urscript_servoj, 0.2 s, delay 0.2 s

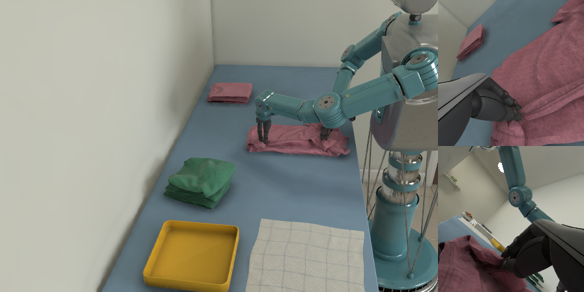R joints 42 43 -93 106 42 20 -4, 323 21 55, 21 74 -64, 18 62 77, 0, tips 16 36 124, 21 49 125, 4 47 126. L joints 67 7 -70 50 73 -60 -35, 565 27 29, -6 17 -98, -34 92 18, 0, tips 15 -42 126, 23 -53 126, 3 -50 126. Torso joints 328. Base. Camera 429 1620 966, 17 -84 -52, -98 -18 -4
servoj([0.7359, 0.7502, -1.6185, 1.8492, 0.7406, 0.3530, -0.0772]) # right
rq_move(255) # right
set_thumb([0.016, 0.036, 0.124]) # right
set_index([0.021, 0.049, 0.125]) # right
set_middle([0.004, 0.047, 0.126]) # right
servoj([1.1765, 0.1277, -1.2222, 0.8727, 1.2805, -1.0517, -0.6132]) # left
rq_move(255) # left
set_thumb([0.015, -0.042, 0.126]) # left
set_index([0.023, -0.053, 0.126]) # left
set_middle([0.003, -0.050, 0.126]) # left
set_torso([0.328])
set_base([0.000, 0.000, 0.0000])

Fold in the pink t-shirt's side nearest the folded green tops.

servoj([0.7363, 0.7503, -1.6191, 1.8488, 0.7404, 0.3541, -0.0766]) # right
set_thumb([0.019, 0.071, 0.107]) # right
set_index([0.018, 0.026, 0.113]) # right
set_middle([0.005, 0.036, 0.119]) # right
servoj([1.1784, 0.1161, -1.2215, 0.8552, 1.2802, -1.0488, -0.6195]) # left
set_thumb([0.018, -0.068, 0.114]) # left
set_index([0.019, -0.036, 0.118]) # left
set_middle([0.004, -0.044, 0.121]) # left
